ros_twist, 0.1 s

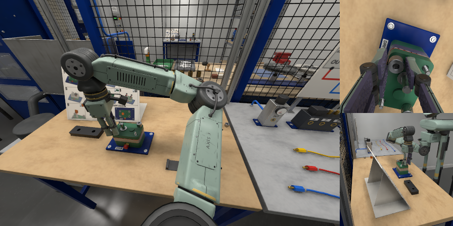R 505 297 960, 0 0 -100, 94 35 0, 26. Base. Camera 240 16 1294, 76 14 -63, 18 -98 0

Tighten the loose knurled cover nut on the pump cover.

twist: {linear: {x: 0.003, y: 0.003, z: 0.001}, angular: {x: -0.02, y: 0.02, z: 0.52}}
gripper: {position: 0.017}
cmd_vel: {linear: {x: 0.000, y: 0.000}, angular: {z: 0.00}}
